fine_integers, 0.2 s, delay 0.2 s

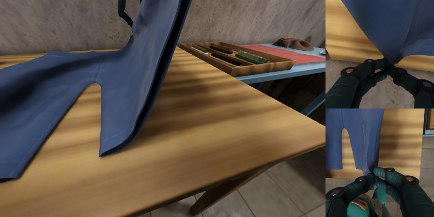R 312 -59 1010, 10 15 -98, 29 -95 -11, 0, tips 0 -15 144, 12 -2 144, -12 -1 145. L 697 93 895, 39 -1 -92, -26 96 -12, 0, tips 0 19 144, 12 3 144, -12 6 144. Base. Head 0 40. Camera 180 0 915, 77 0 -64, 0 -100 0
31227,-5852,101043,-29723,-4343,-1795,0,0,-1504,14381,1152,-237,14430,-1151,-105,14527,69667,9252,89476,-3866,27223,-912,0,0,1928,14361,1152,291,14372,-1152,559,14378,0,0,0,13,6989

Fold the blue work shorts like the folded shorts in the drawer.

30060,-2398,103514,-29552,-4292,-1995,0,0,681,13255,1152,-1756,13516,-1152,-1905,13492,69340,10317,90681,-3745,26920,-1196,0,0,-174,13383,1151,1687,13558,-1152,2079,13411,-13,13,1,16,6988
